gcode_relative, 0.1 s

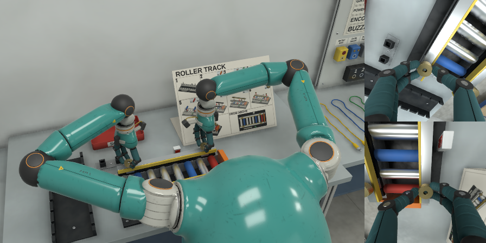R 397 -13 110, -1 0 -100, 100 8 -1, 21, tips 0 -21 146, 12 17 146, -12 19 147. L 393 262 111, 1 1 -100, -89 -46 -1, 22, tips 0 21 145, 12 -19 146, -12 -18 145. Base. Camera -526 367 1003, 75 -24 -62, -30 -95 0

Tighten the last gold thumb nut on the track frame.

T1 G91 G1 X0.0 Y0.0 Z0.0 A0.0 B0.0 C-12.0 S6.5
T2 G91 G1 X0.0 Y0.0 Z0.0 A-0.1 B0.2 C-11.9 S6.8
